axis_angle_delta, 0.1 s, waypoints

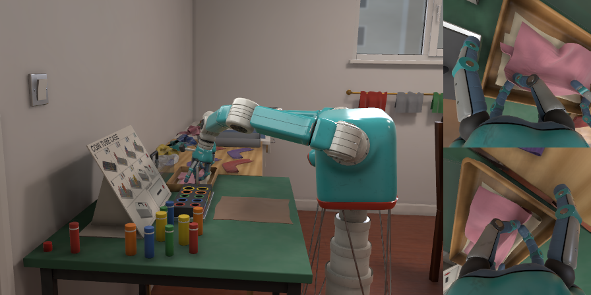R 634 -186 44, 18 3 -98, -98 8 -18, 0, tips 0 -2 120, 75 0 122, 0 11 120, -76 0 122. L 598 8 51, 27 -2 -96, 94 -22 27, 0, tips 0 -1 121, 76 0 122, 0 -14 121, -76 0 122. Base. Camera 84 1556 481, 25 -95 -19, -97 -26 1

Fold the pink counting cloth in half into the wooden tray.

right position: 0.0 0.0 0.0; rotation: 0.07 -1.00 0.03 0.3; gripper: 0.0; thumb: 0.0 -0.4 -0.1; index: 1.1 0.0 -0.6; middle: 0.0 -0.6 -0.3; ring: -1.2 0.0 -0.6
left position: 0.0 0.0 0.0; rotation: -0.11 -0.99 -0.08 0.7; thumb: 0.0 0.8 -0.1; index: 1.3 0.0 -0.7; middle: 0.0 0.5 -0.3; ring: -1.3 0.0 -0.8
base: 0.0 0.0 0.0
